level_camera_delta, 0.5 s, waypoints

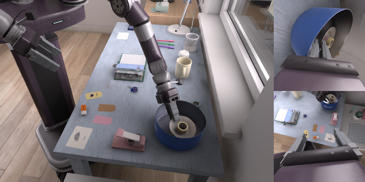R -271 390 590, 67 73 10, 23 -8 -97, 94. L 165 655 564, 33 74 -59, 36 -68 -64, 12. Camera 706, 1 67 74, 100 -1 0

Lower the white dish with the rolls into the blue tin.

R500500500500500500500 L500503501506500503488
